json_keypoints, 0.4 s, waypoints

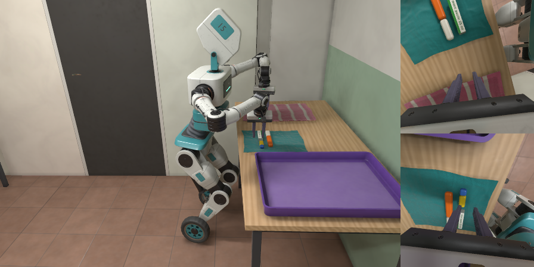R 358 -162 70, -7 34 -94, -98 -20 0, 36. L 346 139 99, 0 1 -100, -100 -1 0, 33. Base. Camera 557 -1694 813, -30 85 -43, 95 31 -5
{"right": {"points": [365.6, -202.6, 182.2, 385.3, -156.3, 69.7, 330.2, -167.8, 69.4]}, "left": {"points": [345.1, 138.7, 219.0, 319.0, 139.0, 98.9, 372.0, 139.5, 99.0]}, "base": [0.0, 0.0, 0.000]}

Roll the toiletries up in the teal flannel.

{"right": {"points": [300.6, -231.4, 187.8, 326.6, -225.6, 67.9, 274.6, -236.9, 67.8]}, "left": {"points": [258.3, 10.8, 190.7, 232.4, 5.2, 70.7, 284.4, 15.3, 70.7]}, "base": [-0.1, 0.0, 0.000]}
